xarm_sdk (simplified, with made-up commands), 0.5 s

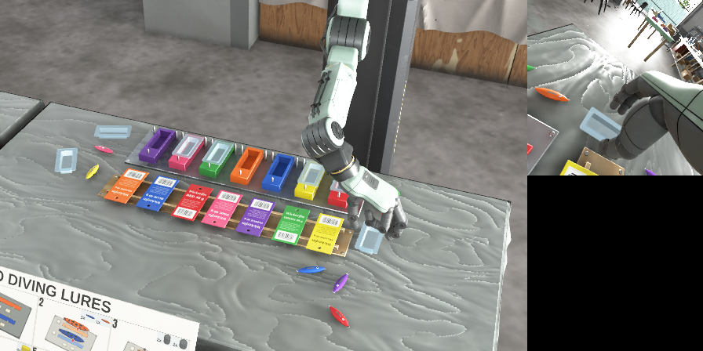R 603 204 50, -1 3 -100, -4 100 3, 61, tips 19 16 149, 31 96 150, 9 96 150, -13 49 79. Base. Camera 1788 377 1113, -74 -27 -62, -36 93 2
arm.set_servo_cartesian([602.5, 204.5, 49.7, 178.4, -0.3, -177.8])
arm.set_gripper_position(447)
arm.move_thumb(19.5, 16.2, 149.0)
arm.move_index(30.6, 95.5, 150.1)
arm.move_middle(8.6, 96.3, 150.2)
arm.move_ring(-13.1, 48.8, 79.4)
base.move(0.0, 0.0, 0.0)

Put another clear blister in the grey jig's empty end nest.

arm.set_servo_cartesian([603.2, 203.3, 29.5, 178.2, 0.1, -179.4])
arm.set_gripper_position(450)
arm.move_thumb(19.6, 15.9, 149.0)
arm.move_index(30.6, 96.0, 150.1)
arm.move_ring(-13.0, 48.8, 79.0)
